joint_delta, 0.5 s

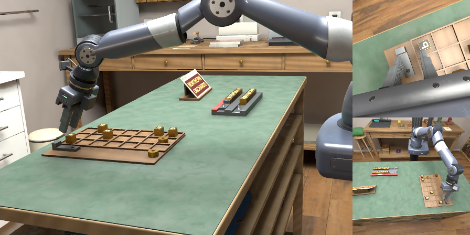R joints -19 75 26 -11 53 -158, 797 216 927, 46 0 -89, 2 -100 1, 33. Torso joints 541. Base. Camera 13 1096 1243, 45 -86 -26, -89 -45 -6

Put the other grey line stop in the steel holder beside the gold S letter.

R490550419523504447500 B500500500
